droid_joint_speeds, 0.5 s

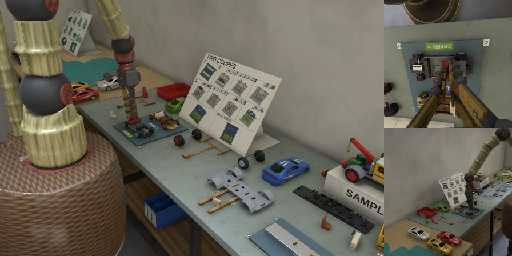R joints -39 3 43 102 -10 38 47, 388 254 71, 0 -14 -99, 0 99 -14, 3. Torso joints 192. Base. Camera -147 -896 647, 52 72 -46, 81 -58 1

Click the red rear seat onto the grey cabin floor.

[-0.02, 0.04, 0.01, -0.03, 0.00, -0.03, 0.00, 1.00, 0.000, 0.000, 0.000, 0.000]
